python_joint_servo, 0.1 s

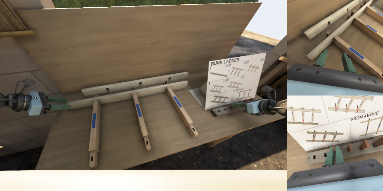R joints 90 86 -87 92 -79 26 -19, 527 -548 67, 65 17 -74, 25 -97 0, 6. L joints 139 91 -125 112 -69 40 -37, 476 394 144, 49 -51 -71, -71 -70 1, 46. Torso joints 424. Base. Head 0 48. Camera 184 0 530, 67 0 -74, 0 -100 0
right.servo_j([1.563, 1.509, -1.518, 1.602, -1.371, 0.459, -0.330])
right.gripper.move(0.006)
left.servo_j([2.424, 1.586, -2.189, 1.963, -1.199, 0.704, -0.647])
left.gripper.move(0.046)
torso.move(0.424)
base.move(0.000, 0.000, 0.000)
head.move(-0.002, 0.839)

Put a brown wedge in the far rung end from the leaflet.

right.servo_j([1.587, 1.531, -1.488, 1.631, -1.399, 0.510, -0.294])
right.gripper.move(0.000)
left.servo_j([2.424, 1.587, -2.189, 1.963, -1.199, 0.705, -0.647])
head.move(-0.003, 0.839)
